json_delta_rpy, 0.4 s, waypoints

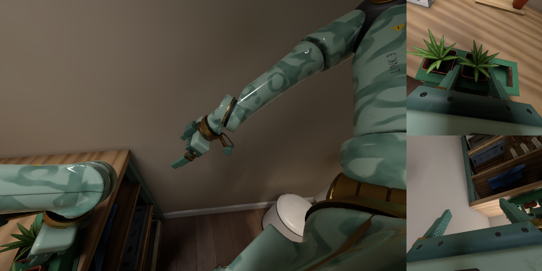R 464 -150 96, 46 52 -72, -76 65 -1, 110. L 419 197 65, 19 68 -71, 97 -26 1, 63. Base. Camera 174 -47 429, 62 -41 -67, -56 -83 0

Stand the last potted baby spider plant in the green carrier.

{"right": {"position": {"x": -0.1, "y": 0.1, "z": 0.0}}, "left": {"position": {"x": 6.2, "y": -16.4, "z": 50.4}}}
